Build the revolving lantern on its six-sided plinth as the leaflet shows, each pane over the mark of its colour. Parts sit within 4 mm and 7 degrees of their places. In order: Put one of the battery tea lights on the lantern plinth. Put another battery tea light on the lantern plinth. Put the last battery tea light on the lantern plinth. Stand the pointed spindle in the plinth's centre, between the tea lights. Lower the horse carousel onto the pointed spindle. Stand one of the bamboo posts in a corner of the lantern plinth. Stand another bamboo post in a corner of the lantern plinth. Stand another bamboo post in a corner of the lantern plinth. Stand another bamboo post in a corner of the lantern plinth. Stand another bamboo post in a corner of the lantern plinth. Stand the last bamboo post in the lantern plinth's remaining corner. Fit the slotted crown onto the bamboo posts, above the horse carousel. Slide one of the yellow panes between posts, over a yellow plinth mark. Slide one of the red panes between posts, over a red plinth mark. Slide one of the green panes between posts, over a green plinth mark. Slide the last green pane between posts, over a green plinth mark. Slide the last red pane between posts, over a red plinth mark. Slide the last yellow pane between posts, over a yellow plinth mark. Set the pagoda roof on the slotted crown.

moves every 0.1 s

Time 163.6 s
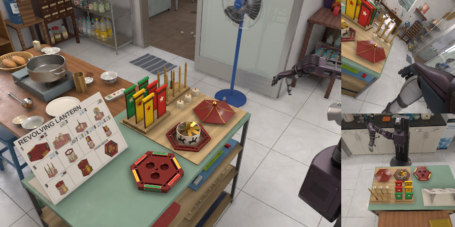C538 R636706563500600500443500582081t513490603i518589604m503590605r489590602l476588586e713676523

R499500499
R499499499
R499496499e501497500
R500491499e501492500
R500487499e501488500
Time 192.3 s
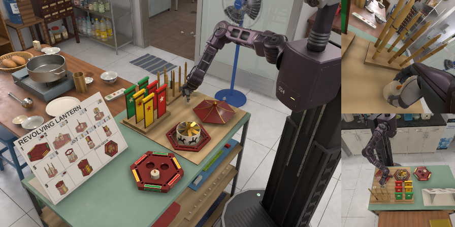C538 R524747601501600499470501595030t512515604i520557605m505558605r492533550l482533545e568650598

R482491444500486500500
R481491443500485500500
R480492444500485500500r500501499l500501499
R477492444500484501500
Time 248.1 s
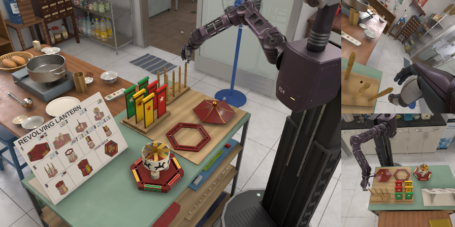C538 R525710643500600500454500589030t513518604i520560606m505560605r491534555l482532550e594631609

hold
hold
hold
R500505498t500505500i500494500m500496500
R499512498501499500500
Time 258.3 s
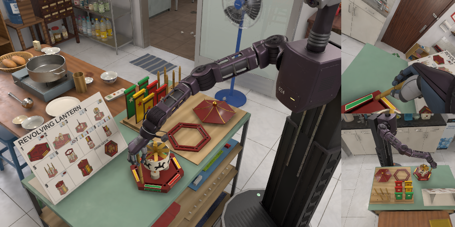C538 R471725463505600496411502454011t513527605i520548605m505554605r492535551l483532547e537665522

R501485500t500490500i500513501m500509500r500500502l500500501e496490506
R501476500i500510500m500505500r500499503
R501469500
R502469499i500502500r500500502l500500501
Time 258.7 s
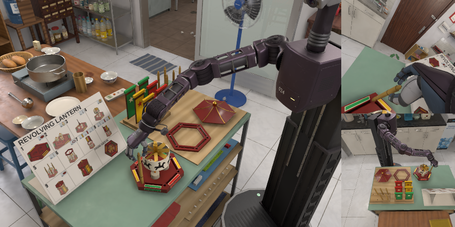C538 R471715463504600496411502454029t512519605i520559605m505560605r492534554l483531548e535660525

R502474500
R503483505500501500500r500500501
R504488512500502500500l500501501
R507492525500504500500
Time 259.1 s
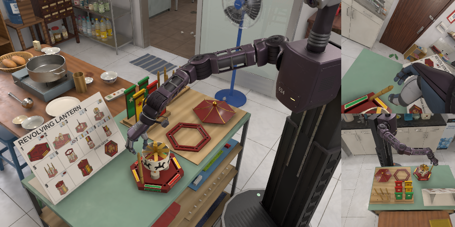C538 R472709466504600496410502456029t512518605i520560605m505560605r492534555l482532549e533657530

R509493537500505500500
R512494548501507500500l500501501e503494551
R513494553501509500500e507493553
R514494556501510500500e511492554
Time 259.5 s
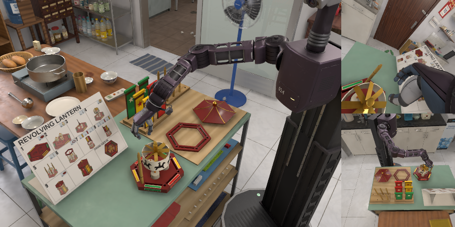C538 R476706486503600496406501466029t512518605i520560605m505560605r492534555l482533550e534655549

R514494556500510500500
R514495556501511500500
R514495556501512500500
R514495556501512500500
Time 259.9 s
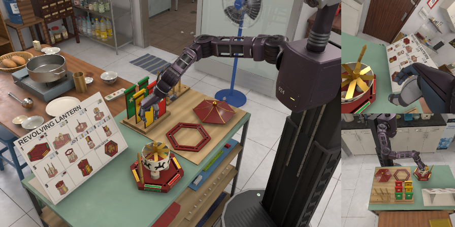C538 R481704508502600496402501481029t512518605i520560605m505560605r492534555l482533550e541653568

R515495556501513500500
R515495556501513500500
R514495556501513500500
R514495556501513500500
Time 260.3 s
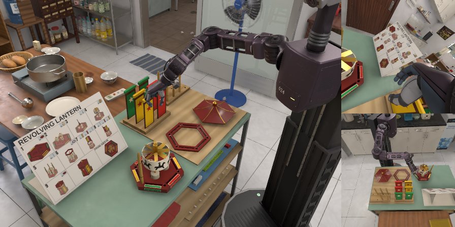C538 R487702531501600496400501499029t512518605i520560605m505560605r492534555l482533550e551650584

R515495555501514500500
R515495556501514500500
R515496556500514500500
R516496556500514500500
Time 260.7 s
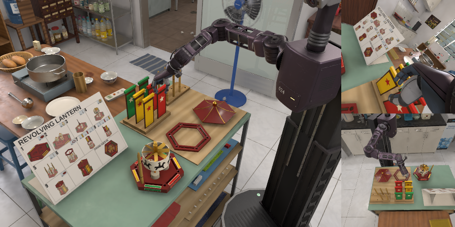C538 R493701554500600496402500518029t512518605i520560605m505560605r492534555l482533550e564645596

R516496555501514500500
R516498555501514499500
R516499554501513499500
R518501555501513500500
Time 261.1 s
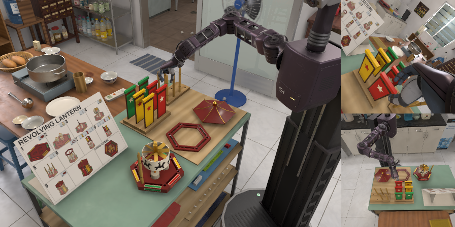C538 R499700577500600497407501536029t512518605i520560605m505560605r492534555l482533550e576640604

R518502554501513500500e527491512
R518505555501513500500
R517506554501512500500
R518507554501511500500
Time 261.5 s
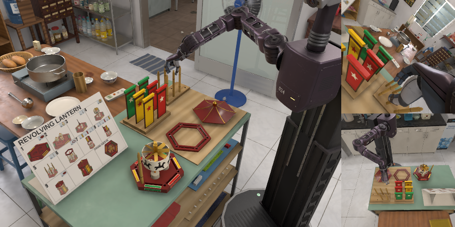C538 R506702599499600498415500552029t512518605i520560605m505560605r492534555l482533550e587636608

R518508553501511499500
R518509553501510499500
R516509551501509500500
R515509546501508500500
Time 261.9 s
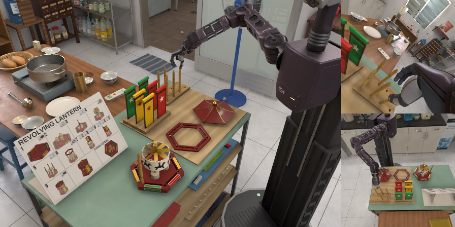C538 R513706621500600499422500563029t512518605i520560605m505560605r492534555l482533550e593633609

R513509538501506500500e503501501
R509508527501504500500e501505501
R505507517501503500500e499504500
R502504507
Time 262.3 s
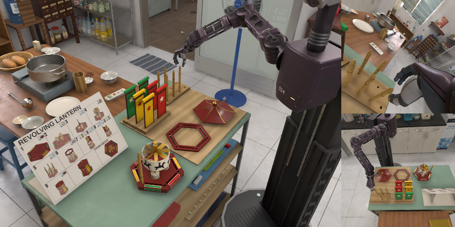C538 R516709631500600500426500567029t512518605i520560605m505560605r492534555l482533550e594634609

R501501501
hold
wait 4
R499500498
hold
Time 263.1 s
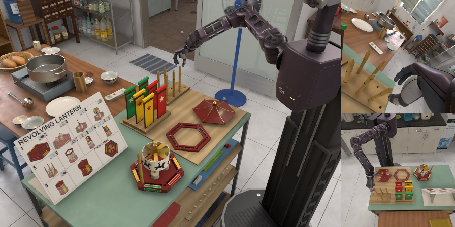C538 R516710631500600500426500567029t512518605i520560605m505560605r492534555l482533550e594634609

R499500498
hold
hold
hold
R500506499t500506500i500495500m500495500
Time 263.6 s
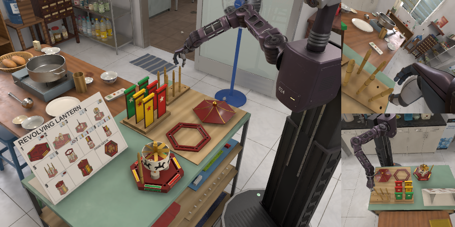C538 R516710631500600500426500567029t512518605i520560605m505560605r492534555l482533550e593634609

R500512499
R500519499t500506500i500494500m500495500
R500524499t500505500i500494500m500495500
R500526499t500505500i500494500m500495500
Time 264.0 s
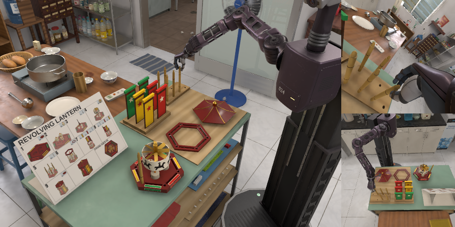C538 R516718632500600500426500567014t513526605i520552606m505553605r492534555l482533550e590636609

R500524498t500505500i500494500m500495500
R501518498t500506500i500494500m500495500
R501512498t500506500i500494500m500495500
R501506499t500504499i499498499m500499499
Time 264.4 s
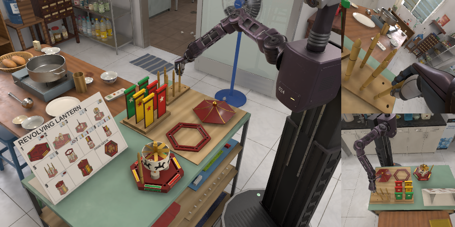C538 R516725631500600500426500567006t513529606i521547606m506549606r492534555l482533550e586639608

Rt500505498i499498499m500499499r500500499l500500499
R500501499r500500498l500500498
Ri499498499r500500497
Rt501505498l500500498
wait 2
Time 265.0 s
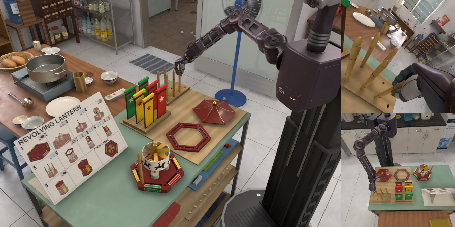C538 R516725631500600500426500567006t513529604i520548606m506549605r492534552l482533547e586639607

hold
R500495499
R500489499
R500481498
R501476496
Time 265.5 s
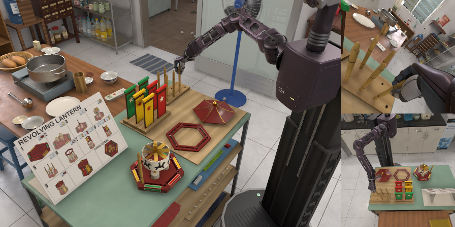C538 R516722631500600500426500567006t513529604i520548606m506549605r492534552l482533547e588637608

R503474486500498500500
R505476474500497500500
R506480458500495500500
R506484447500494500500e512497502
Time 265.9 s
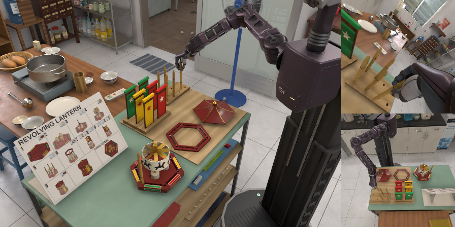C538 R518712622500600500424500564006t513530604i520548606m506550605r492534552l482533547e594633609

R504488441500493500500e505500501
R501491440500493500500e498503500
R496494440499492500500e488506498
R492496439499491500500
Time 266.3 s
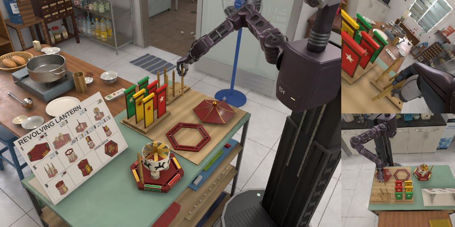C538 R518708599499600500418499557006t513530604i520548606m506550605r492534552l482533547e594634609

R486496440500491500500
R481497442500491499500t500504499m500497498r500501499l501501499
R475497443500491499500
R472499446500490500500
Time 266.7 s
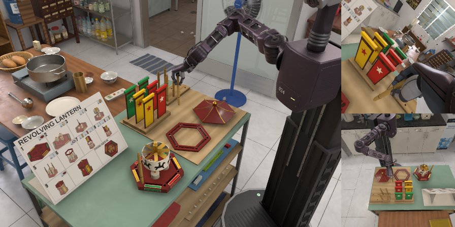C538 R511707576500600500411500546007t513529604i520548606m506549605r492535551l482534546e581639606

R470500447499490500500
R468500449499490500500
R467501450500490500500
R466502451500490501500e460511470
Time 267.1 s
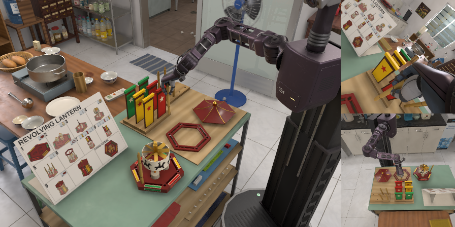C538 R498707556500600500406500533007t512529604i520548606m506549605r492535551l482534546e565646597

R466503450500490501500
R467503451500491501500
R468504449500491500500
R470505449500491500500
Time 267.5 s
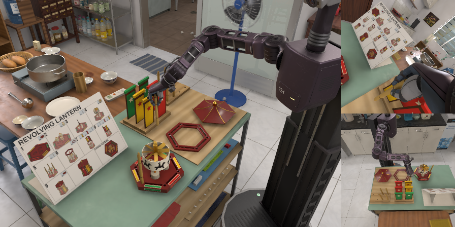C538 R484709536500600500402500520007t512529604i520548606m506549605r492535551l482534546e550650583

R472506447500491501500m499498500
R474507447500491501500
R476508446500492501500
R478509445500492501500
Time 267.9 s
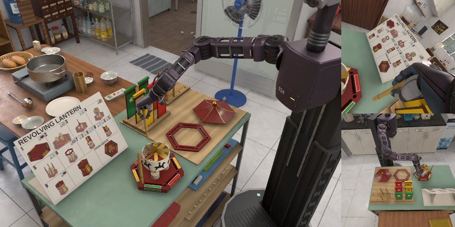C538 R473712514500600500400500508007t512529604i520548606m505549605r492535551l482534546e539654564

R481510445500493501500e484507448
R483510447500493501500
R485510452500494501500
R488510459500495500500
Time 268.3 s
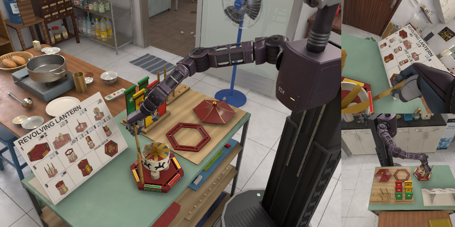C538 R465716493500600500400500498007t512529604i520548606m505549605r492535551l482534546e534658543

R493509471
R496507481499498501500
R499504491
R501501498500500501500
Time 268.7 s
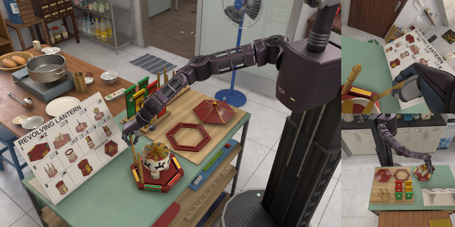C538 R463719484500600500400500495007t512529604i520548606m505549605r492535551l482534546e534660532

R501499500
hold
hold
Rl501499500
